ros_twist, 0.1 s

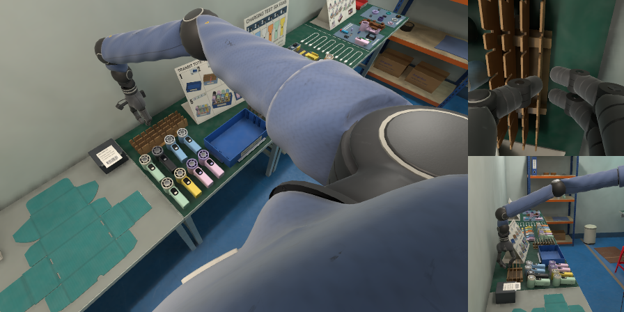R 967 -200 905, -4 0 -100, 99 9 -4, 8, tips 0 -16 176, 15 14 178, -15 14 178. Base. Camera 116 -50 1720, 42 -36 -83, -64 -77 0

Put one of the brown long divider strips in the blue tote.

twist: {linear: {x: 0.000, y: 0.000, z: 0.000}, angular: {x: -0.04, y: -0.02, z: -0.02}}
gripper: {position: 0.008}
thumb: {thumb_x: 0.000, thumb_y: 0.000, thumb_z: 0.000}
index: {index_x: 0.000, index_y: 0.000, index_z: 0.000}
middle: {middle_x: 0.000, middle_y: 0.000, middle_z: 0.000}
cmd_vel: {linear: {x: 0.000, y: 0.000}, angular: {z: 0.00}}
